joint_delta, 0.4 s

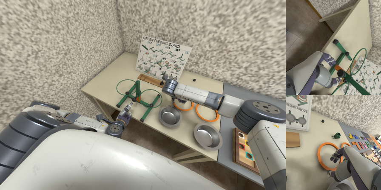R joints 72 9 -99 82 44 -99 128, 560 -30 908, 0 0 -100, 65 -76 0, 32, tips 15 23 124, 24 70 126, 7 70 125, -10 40 66, -21 39 60. L joints 11 58 -79 137 -36 -87 -111, 371 238 944, 100 -9 0, -4 -42 91, 46, tips 15 -17 125, 24 -77 126, 7 -77 125, -9 -40 66, -22 -39 60. Torso joints 791. Base. Head 24 54. Camera 117 31 1494, 54 24 -81, 41 -91 0

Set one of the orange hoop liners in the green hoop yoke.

R496498498494497504500501t500500500i500501500r500500500l500500500 L500500500500500500500499t500500500i500500500m500500500r500500500l500500500 B500500500
